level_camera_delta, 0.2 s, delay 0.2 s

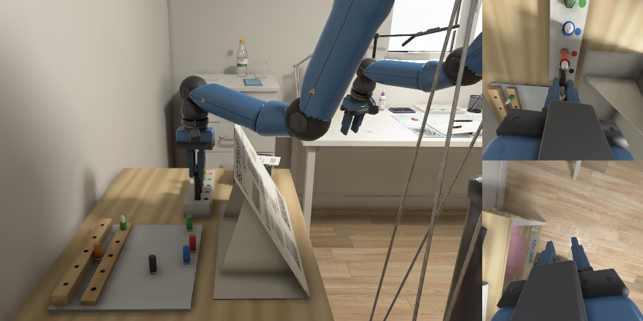R 378 392 1353, -10 95 30, 90 -5 43, 34. L -118 422 1025, 0 100 -1, 100 0 -9, 15. Base. Camera 1345, 0 35 94, 100 -1 0

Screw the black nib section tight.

R500500500 L501500501500606500492
